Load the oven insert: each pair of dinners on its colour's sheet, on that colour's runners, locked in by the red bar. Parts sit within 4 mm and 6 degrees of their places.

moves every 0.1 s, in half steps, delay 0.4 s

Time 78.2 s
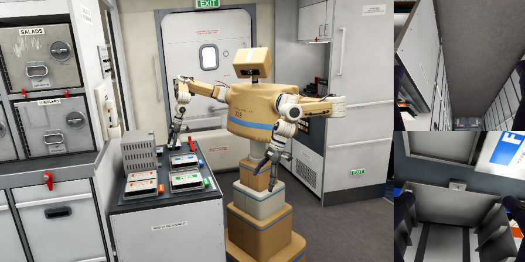C517 R450645658465593490529500404103t500440646i500559647e475558714 L557641516460591493518500402126t500575646i500426647e637572535

B499484483
hold
hold
hold
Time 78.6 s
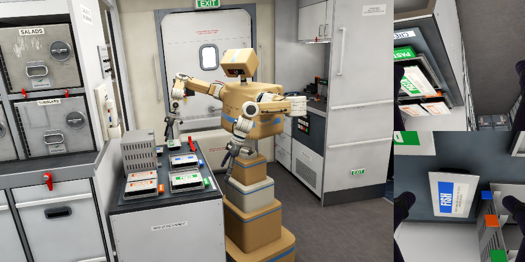C517 R439645698464593495514500401103t500440646i500559647e472558749 L523641542459591499502500400126t500575646i500426647e605572547

hold
hold
hold
hold
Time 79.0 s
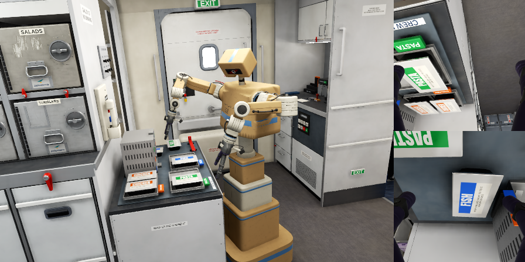C517 R438645705463593496511500401103t500440646i500559647e472558756 L517641546459591500499500400126t500575646i500426647e599572550

hold
R476500497
R448508492
R441540490
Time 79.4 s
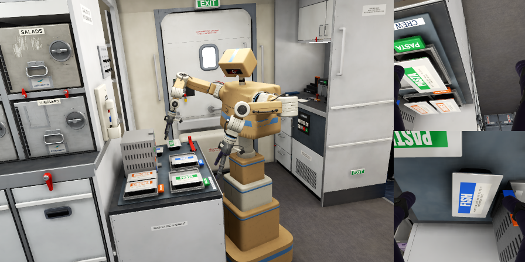C517 R438645705463593496511500401103t500440646i500559647e472558756 L517641547459591500499500400126t500575646i500426647e599572550

R451566492
R472550498
R491518502
hold
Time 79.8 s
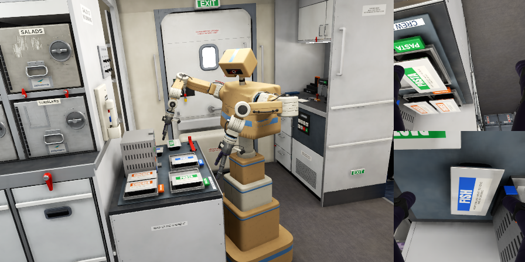C517 R432646704464593496511501401103t500440646i500559647e472559754 L517641546459591500499500400126t500575646i500426647e600572550

hold
R481498487
R458500473
R445510460498500501500
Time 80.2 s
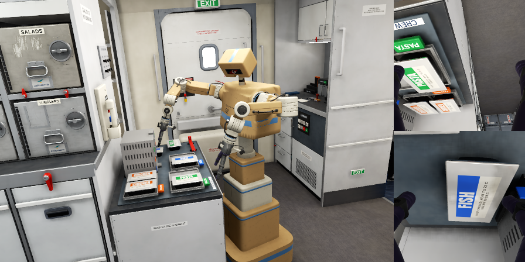C517 R425655703464593497511501401103t500440646i500559647e469566750 L517641546459591500499500400126t500575646i500426647e600572550

R445522460
R467538473
R490546488i500503499e500534466
R501544502
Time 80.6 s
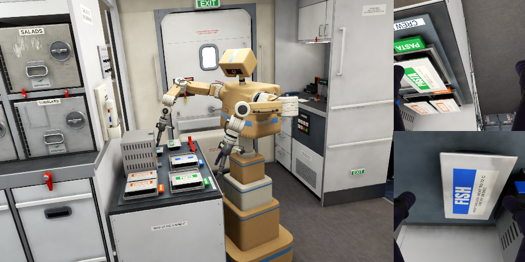C517 R421655700464593496511501401103t500440646i500559647e469567746 L517641546459591500499500400126t500575646i500426647e600572550

R503534503
R503520503
hold
hold
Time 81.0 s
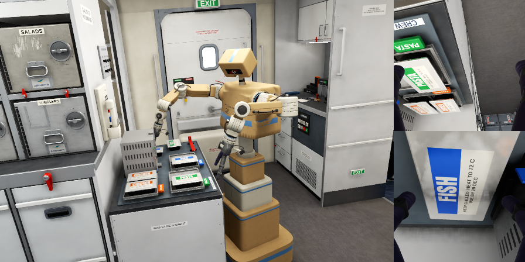C517 R413663694463593496511500401103t500440646i500559647e469574737 L517641546459591500499500400126t500575646i500426647e600572550

Rt500507500i500494500
Rt500513500i500488500
Ri500487500
Rt500498500i500499500
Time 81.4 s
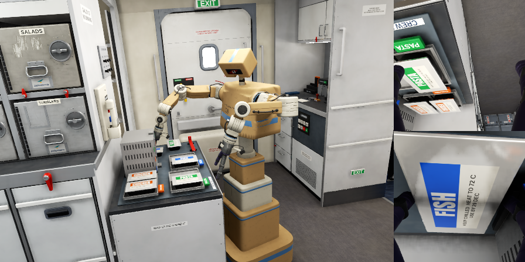C517 R414668694463593496511500401103t500440646i500560646e469577736 L517641546459591500499500400126t500575646i500426647e600572550

Rt500498501i500496501
Rt500504501i500489501
Rt500512500i500480499
hold
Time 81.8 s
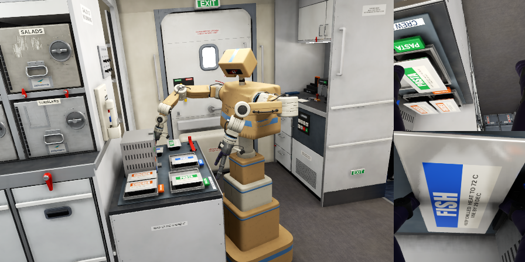C517 R413668694463593496511500401087t500448646i500551646e469577736 L517641546459591500499500400126t500575646i500426647e600572550

Rt500513499i500481498
Ri500482499
hold
R503492503
R503470503
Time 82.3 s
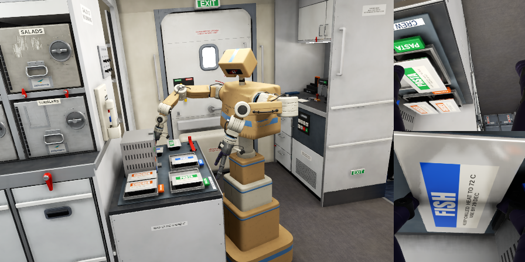C517 R413668694463593496511500401085t500447646i500548647e469577736 L517641546459591500499500400126t500575646i500426647e600572550

R501442504
R504414507
R506398516
R512412545
R517436575e507452570
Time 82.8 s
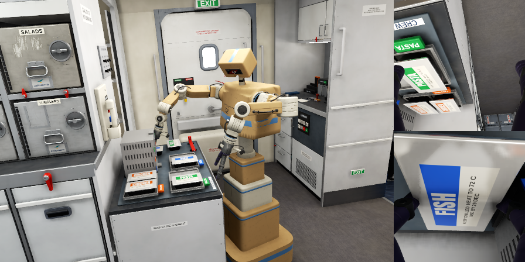C517 R414665694463593496511500401085t500447646i500548647e469576737 L517641546459591500499500400126t500575646i500426647e600572550

R522466597
R523486601
R519498584
R514498559e504514554
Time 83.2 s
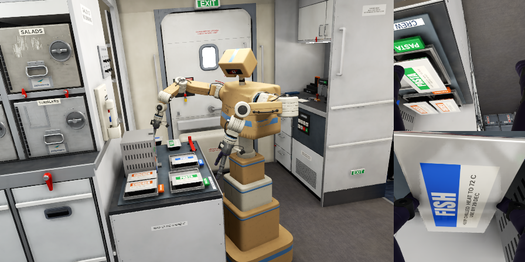C517 R415647700462593496511500401085t500447646i500548647e470565743 L517641546459591500499500400126t500575646i500426647e600572550

R509496529
hold
hold
hold
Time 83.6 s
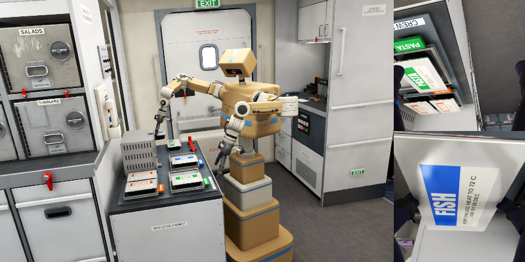C517 R419645718462593495511500401085t500447646i500548647e472561763 L517641547459591500499500400126t500575646i500426647e600572550

B499499501
B492496510
R503496503 B479491525
B464484542
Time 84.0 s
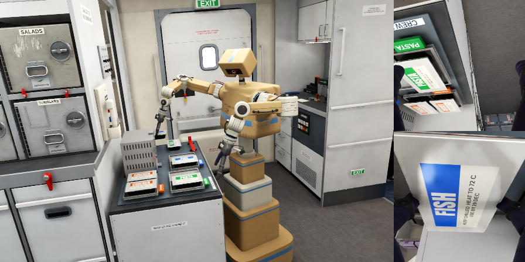C517 R420645720463593496511500401085t500447646i500548647e472562767 L517641546459591500499500400126t500575646i500426647e600572550

B454478554
B450476561
B451477560
B458480551
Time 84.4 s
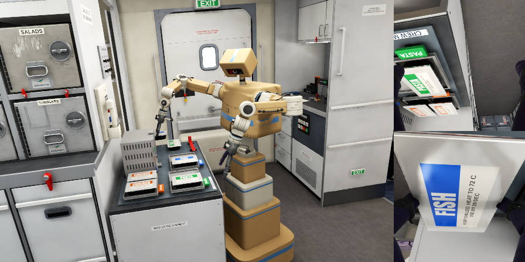C517 R422645717463593494516500401085t500447646i500548647e473562767 L527642548460591499504500400126t500575646i500426647e607572554

B470486536
B485493518
hold
hold
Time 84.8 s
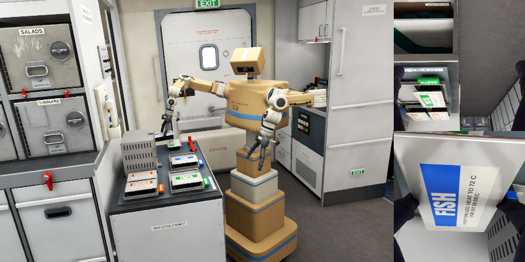C517 R434644709464593488532500405085t500447646i500548647e475562766 L566641561460591491521500402126t500575646i500426647e642572578

hold
hold
hold
hold
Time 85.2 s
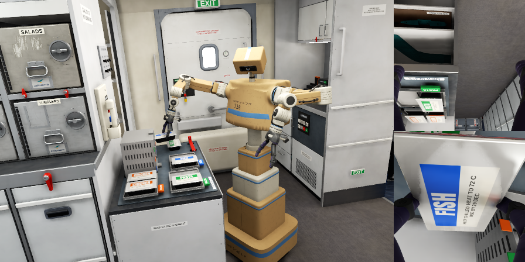C517 R436645707465593486537500407085t500447646i500548647e475562765 L576641565461591490525500403126t500575646i500426647e654572590

hold
hold
hold
hold
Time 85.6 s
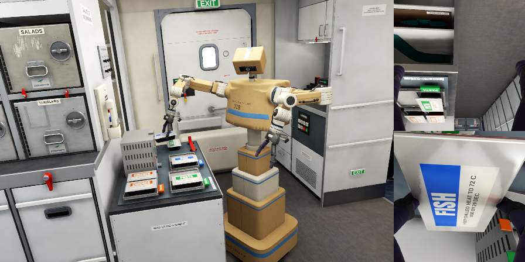C517 R437644707465593486536500407085t500447646i500548647e475562766 L576641565460591489526500403126t500575646i500426647e655572590

R517496483500502500500
R533496461500506500500
R547496438500508500500
R558496424500510500500
R563496417500512500500
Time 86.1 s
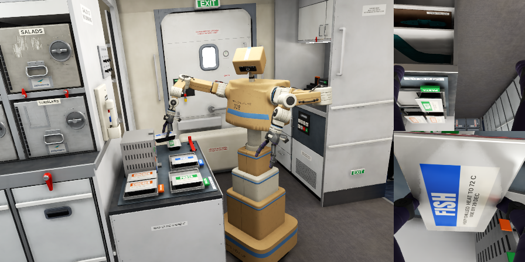C517 R436645707465593486536500407085t500447646i500548647e475562766 L576641565460591490525500403126t500575646i500426647e654572590

R563496420500510500500e532494405
R563496420500510500500e539498404
R563494420500510500500e550494402
R561496421499510498500e557496407
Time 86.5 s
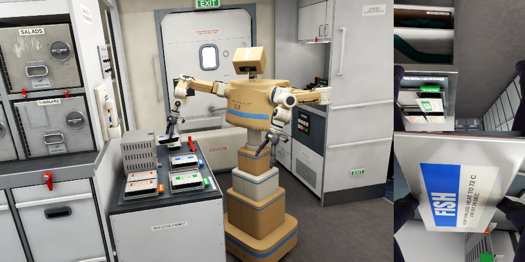C517 R445645695465593488531500405085t500447646i500548647e477562753 L576641565461591490525500403126t500575646i500426647e654572590

R557496425498510501500
R547496441498508501500
R533496461498506501500
R517496483
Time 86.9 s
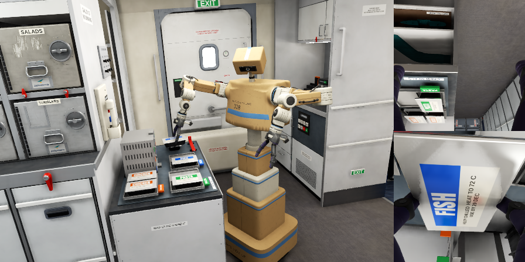C517 R458645678464593492524501403085t500447646i500548647e485561733 L576641564461591490525500403126t500575646i500426647e655572590

R506496498
hold
hold
R504518502
